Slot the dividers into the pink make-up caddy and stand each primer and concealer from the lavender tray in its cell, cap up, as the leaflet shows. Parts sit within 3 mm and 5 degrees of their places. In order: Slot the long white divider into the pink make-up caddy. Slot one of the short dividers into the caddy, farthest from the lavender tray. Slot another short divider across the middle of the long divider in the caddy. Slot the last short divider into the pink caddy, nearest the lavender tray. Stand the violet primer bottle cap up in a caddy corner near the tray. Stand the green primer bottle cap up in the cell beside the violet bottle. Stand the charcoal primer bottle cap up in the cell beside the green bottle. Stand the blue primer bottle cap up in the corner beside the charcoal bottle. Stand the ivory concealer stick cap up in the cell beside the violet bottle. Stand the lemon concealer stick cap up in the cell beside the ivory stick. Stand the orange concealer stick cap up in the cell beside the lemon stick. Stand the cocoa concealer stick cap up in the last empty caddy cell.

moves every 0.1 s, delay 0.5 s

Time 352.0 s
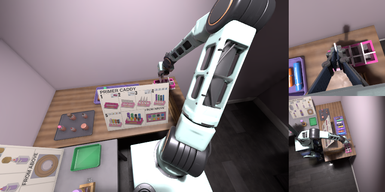C555 R535652409494588547599498516003e552525319 E490554

R500505501
R500503500
R500503500
R500504500
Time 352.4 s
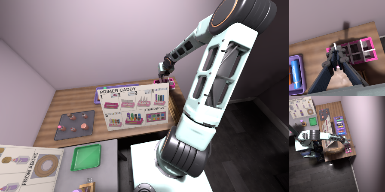C555 R536655407494590543599499516003e556527320 E490554

R500503501
R500503500501500500500
R500503499503500501500
R501505498504500501500
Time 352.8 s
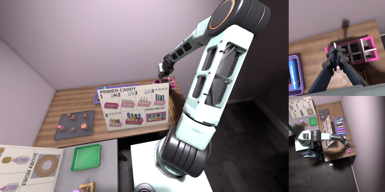C555 R536658407495591541599499516003e556529322 E490554

R500505498503500500500
R500507499
R501509500
R501511500
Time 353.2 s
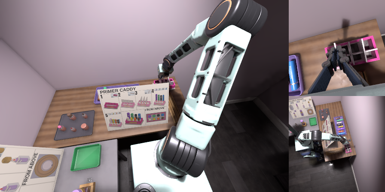C555 R536659407494591542599499516003e555529323 E490554

R500511500
R500510500
R501508499
R501506499501500500500
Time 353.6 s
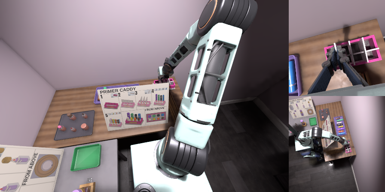C555 R536661407494589546599499516003e549528324 E490554

R501505499
hold
hold
R501503500500500500526
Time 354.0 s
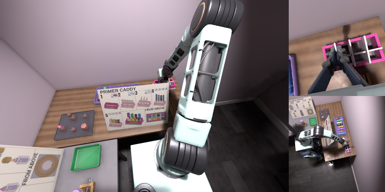C555 R536666407494589546599499516003e545530327 E490554

hold
hold
hold
hold
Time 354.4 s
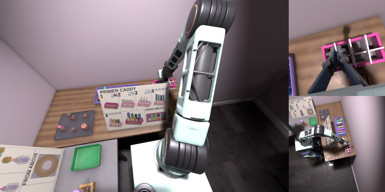C555 R536667407494588546599499516003e542531329 E490554

hold
hold
hold
R500490499
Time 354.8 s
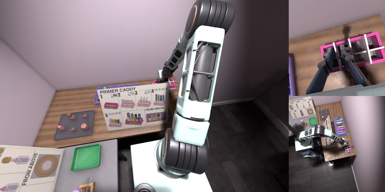C555 R536668407494588546599499516027e542531329 E490554

R499480497
R497472495499500501500
R490470494497500502500
R475471493495500502500
R457476491493500503500
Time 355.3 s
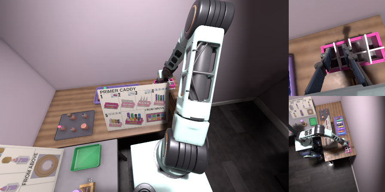C555 R536668407494588546599499516032e542531329 E490554

R447486488492500504500
R444493485491500504500
R443498483492500503500
R444501482492500503500
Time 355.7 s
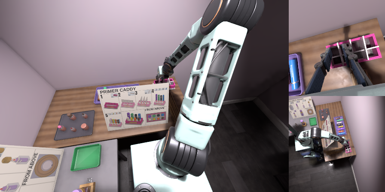C555 R534657405493589545599500516032e552526321 E490554

R447504479492500503500
R447507477492500504500
R449510475493500504500
R451513474493500503500
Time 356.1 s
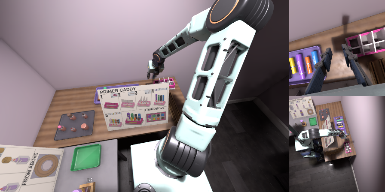C555 R513650400489593535599506515032e551525320 E490554

R457516475493500502500
R462520476493500503500
R473522481494500502500
R482523486496500502500
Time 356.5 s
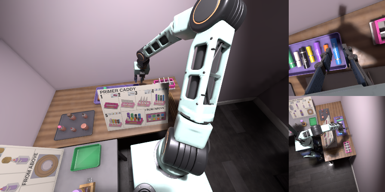C555 R489651391485596524598512514032e543527324 E490554

R491520493
R496516497
R500508500
hold
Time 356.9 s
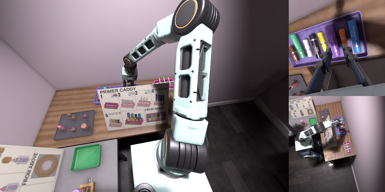C555 R470659380482597514598517512032e533532330 E490554

hold
R500500500
R499500500499500499500
R500498499497499496500
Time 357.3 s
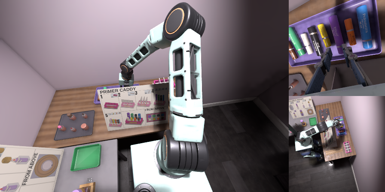C555 R465667377480597510598519511032e529537334 E490554

R500496498496499492500
R500497497495499489500
R500500496494499487500
R500506498495499490500
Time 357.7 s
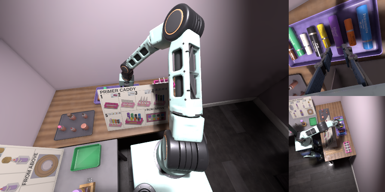C555 R465668377480597510598519511032e529537335 E490554

R500511499498500495500
R500508500500500498500
R500503500
R500500500500500500500
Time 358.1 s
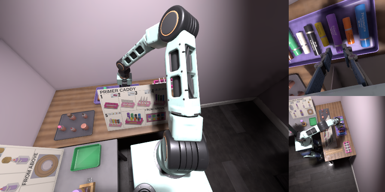C555 R465667376490599505599509512032e525539336 E490554

hold
R500502500
R501510501
R501518501
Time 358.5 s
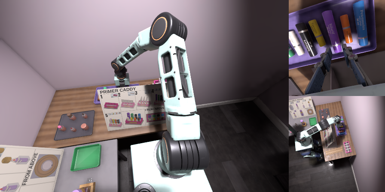C555 R465670375500600500599500512032e519543338 E490554

R500521501
R500521500
R500513499
hold
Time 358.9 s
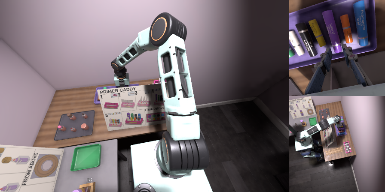C555 R465670375500600500599500512032e519543338 E490554

R500499500
hold
hold
R500500500
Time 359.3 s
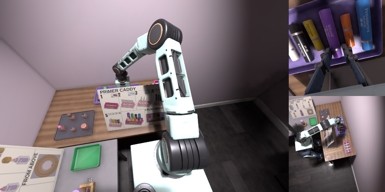C555 R465679376500600500599500512032e517548341 E490554

hold
R500500500500500500468
hold
hold
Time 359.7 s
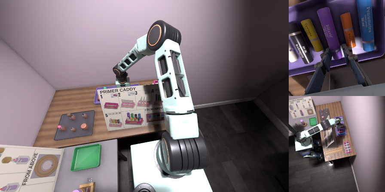C555 R465679376500600500599500512032e517548341 E490554

hold
hold
hold
hold
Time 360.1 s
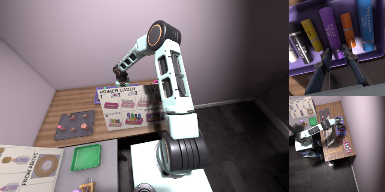C555 R465679376500600500599500512030e517548341 E490554

hold
R500489500
R500477500
R501463499499502499500
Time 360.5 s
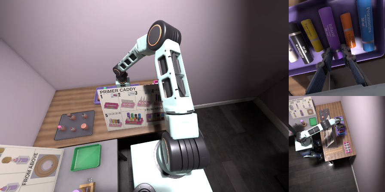C555 R465679376500600500599500512026e517548341 E490554

R502453499499504498500
R504445498499506497500
R508443495498508496500
R511441493498509495500
R513441492498511495500
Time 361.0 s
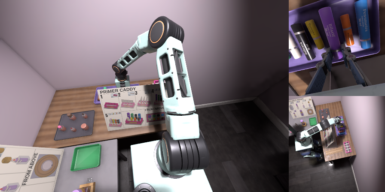C555 R465673375500600500599500512026e518545339 E490554

R515442491499512496500
R517443491499513496500
R520445490499515496500
R522445491500516496500
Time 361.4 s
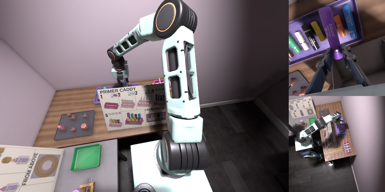C555 R468649374505600499600495501026e522533331 E490554

R525446491501518497500
R528446492501520499500
R531448495502523500500
R534452498503525502500
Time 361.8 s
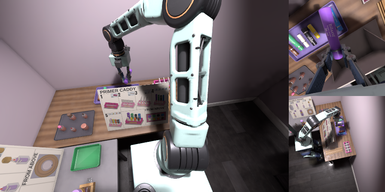C555 R474623370510599497598490482026e525520318 E490554

R536459503503527505500
R538467508504528508500
R537478515504528512500
R534488519504527515500
